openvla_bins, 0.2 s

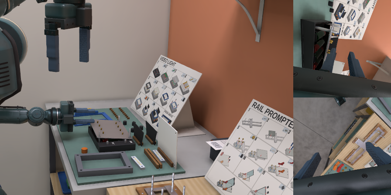R -164 -78 881, -4 96 27, 37 -24 90, 110. L -214 72 1605, 94 0 33, 9 -96 -26, 30. Base. Camera 620, 4 -96 -28

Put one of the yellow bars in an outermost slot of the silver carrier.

128 128 128 128 128 128 255 128 134 130 128 128 128 70 128 128 128
